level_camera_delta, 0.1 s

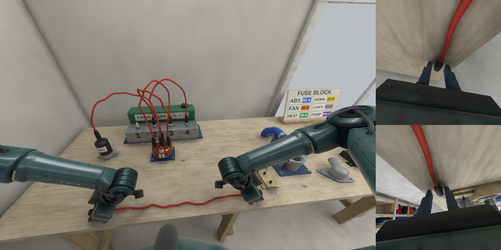R 259 482 240, 64 77 7, -11 0 99, 30. L -311 483 180, -66 75 -5, 9 1 -100, 30. Base. Camera 502, 0 58 82, 100 0 0

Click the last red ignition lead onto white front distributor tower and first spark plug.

R500504500500500500500 L501505500500500500500 B500500500
